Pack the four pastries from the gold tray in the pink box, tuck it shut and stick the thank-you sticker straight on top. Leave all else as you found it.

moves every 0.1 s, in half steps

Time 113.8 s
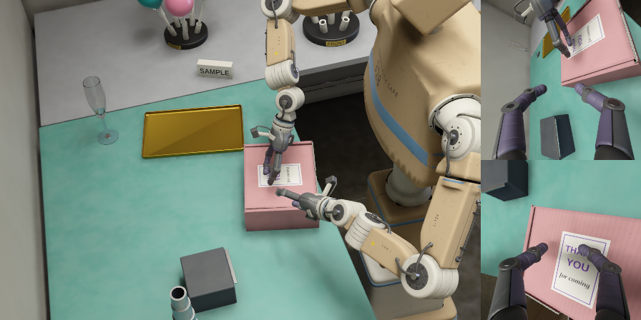C547 R493873582470586460481536591057t500470646i500543648e509783660 L506857544441550564566575502045t500531646i500469646e576812451

R514438556i500496499
R517452576i500482500
R519462584i500479500
R517466584
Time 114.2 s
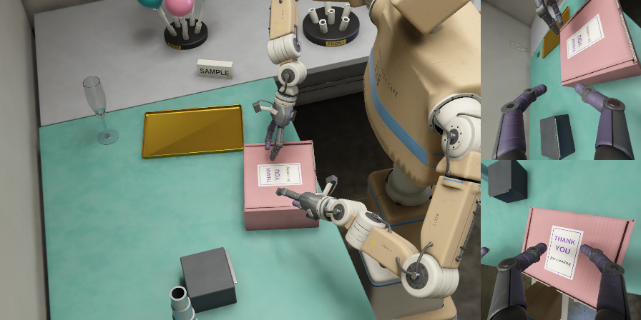C547 R496862597470586459481537591051t500469646i500537647e515775676 L506857544441550564566575502045t500531646i500469646e577812451

R517468583
R518468580e561464570
R516472564
R511478547
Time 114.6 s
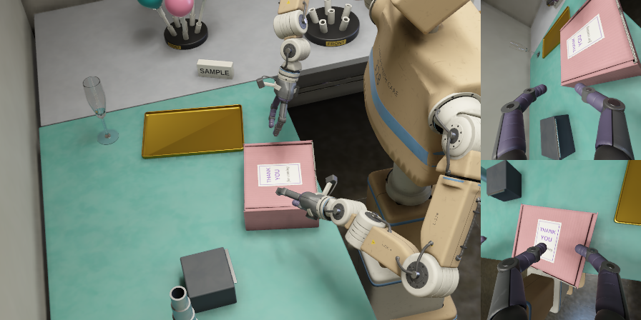C547 R499857612470586459481537591046t500469646i500531647e527768691 L506857544441550564566575502045t500531646i500469646e577812451

R506490523
hold
hold
hold
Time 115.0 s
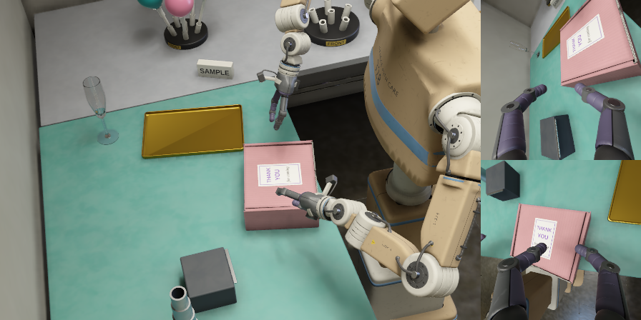C547 R499855616470586459481537591046t500469646i500531647e530767693 L506857544441550564566575502045t500531646i500469646e576812451

hold
hold
L506498498
hold
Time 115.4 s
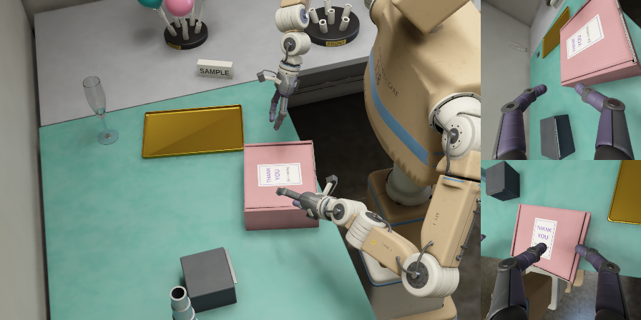C547 R499855616470586459481537591046t500469646i500531647e530767693 L506857544441550564566575502045t500531646i500469646e577812451

L503498497
hold
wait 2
R523508487496502495500
R545518475492506488500
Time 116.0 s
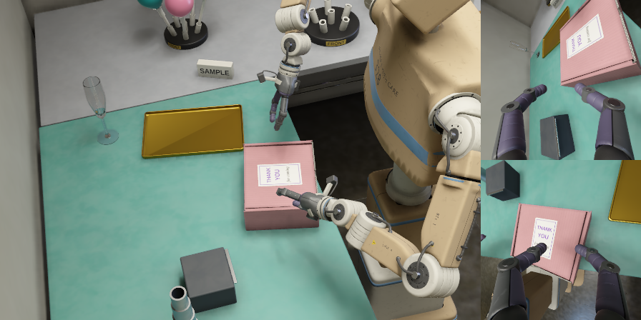C547 R499855616471586459481537591046t500469646i500531647e530768693 L506857544441550564566575502045t500531646i500469646e577812451

R561526465489510482500
R568530460490510480500
R574530461495510481500
R579530462497510482500
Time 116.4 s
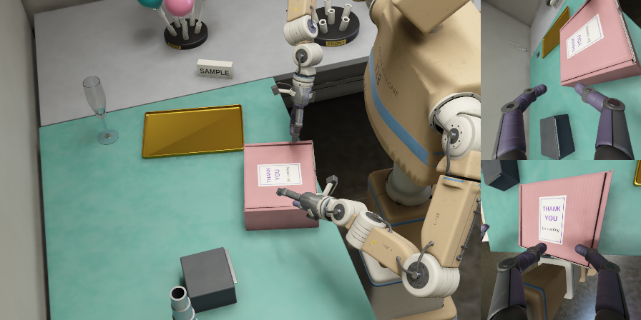C547 R515862608480587455495545589046t500469646i500531647e527774689 L506857544441550564566575502045t500531646i500469646e577812451

R579534464499510488500
R577538470502510493500
R573544472503508503500e507574471
R567554471501506512500
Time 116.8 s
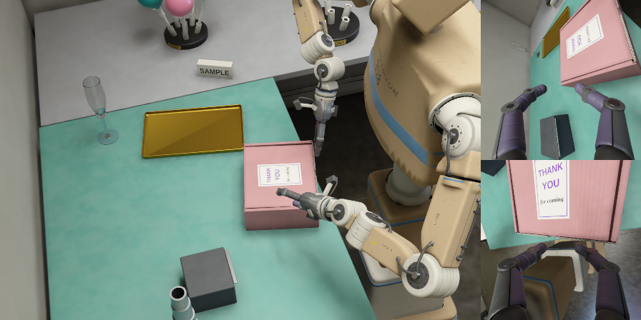C547 R531871601482588457503544590046t500469646i500531647e526787683 L506857544441550564566575502045t500531646i500469646e577812451

R546566477502504516500
R524578483503502520500
R497570490502500516500
R480556495
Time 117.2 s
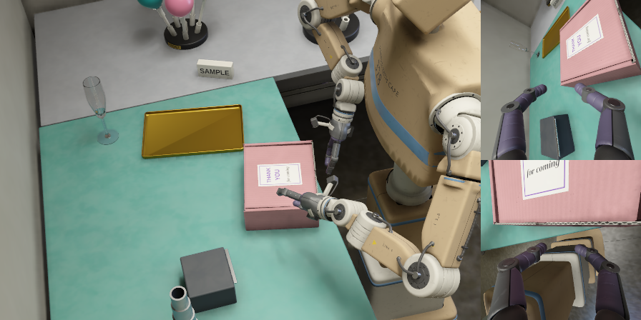C547 R537887597472587459500542591046t500469646i500531647e535805677 L506857544441550564566575502045t500531646i500469646e577812451

R474534495499500504500
R474514495
R474502495
R474500495
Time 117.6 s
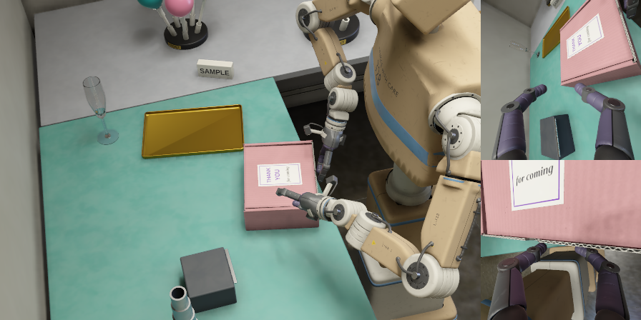C547 R530892596470586459500543590046t500469646i500531647e533806675 L506857544441550564566575502045t500531646i500469646e577812451

R471500493
R466498491
R462498492
R462498492
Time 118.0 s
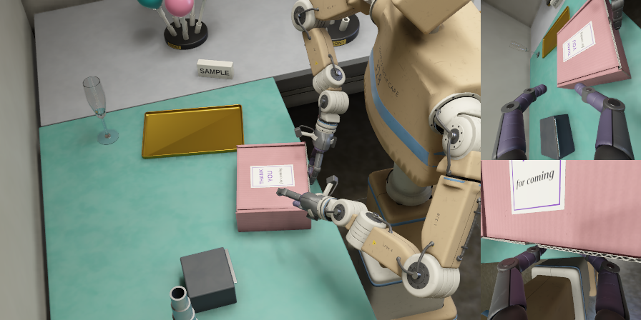C547 R523892594470586459500543590046t500469646i500531647e530804673 L506857544441550564566575502045t500531646i500469646e577812451

R464498491t500500499i500499499e475486486
R464496491
R466498491
R466498491 L501500502
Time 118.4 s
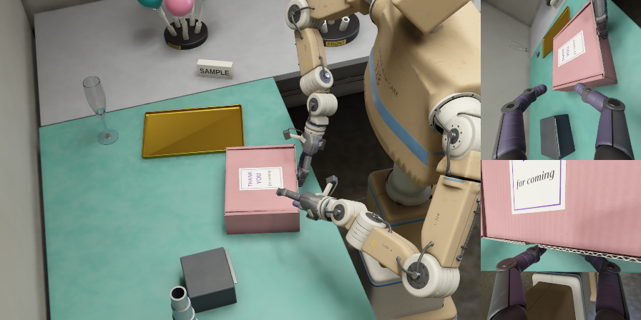C547 R515892592470586459500543590045t500469645i500530646e526802670 L506857544441550564566575502045t500531646i500469646e577812451

R469496492 L488504510499498496500
R478494496 L472510518495496491500
R499486496t500500501 L461512523492496488500
R520476499 L459514526492496486500
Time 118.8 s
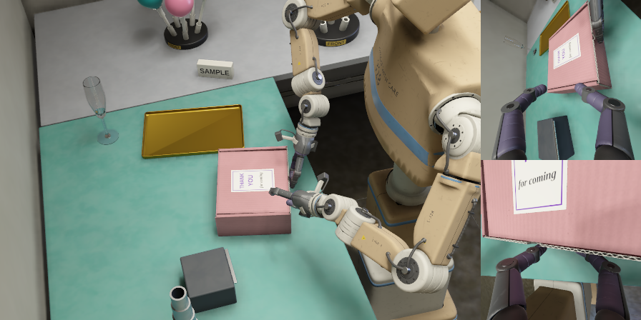C547 R511891591470586459500543590045t500469646i500530646e524800669 L500859547443555561570572501045t500531646i500469646e571813456

R527454499 L457516526491496484500
R522434496 L456516527491494484500
R510422491 L457516526494494485500
R496422487501498502500t500505500i500496501 L457516526494496485500
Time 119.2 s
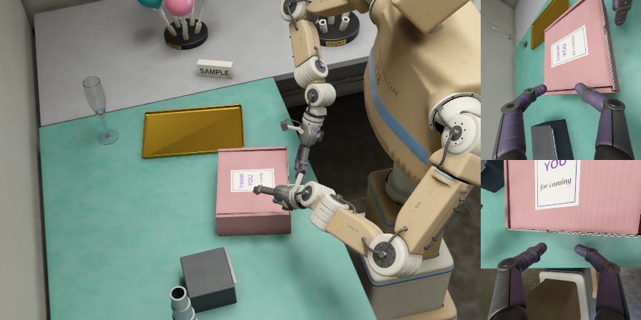C547 R514880590470586459500543590045t500469646i500530646e522796672 L492863552447563557577564500045t500531646i500469646e559812466

R468444482503494503500t500504499i500496500 L457516524491496484500
R441472475505490505500t500505500 L457516524491494484500
R426492473506486507500t500505500i500495500 L457514524492494486500
R426504473507486509500t500505500 L459514526492496486500
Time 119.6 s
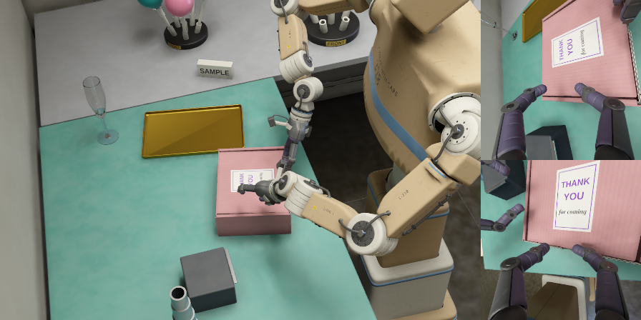C547 R503871585470586459492540591035t500474646i500526646e515790667 L481868558454573551584554500045t500531646i500469646e549809479

R435506476505488509500t500505500i500496500 L465512524492496488500
R453502482504492505500t500504500i500495500 L474508518493496491500
R476498490501496504500t500502499i500497499 L488502508496498495500
R495498495t500505498i500492498 L498498501
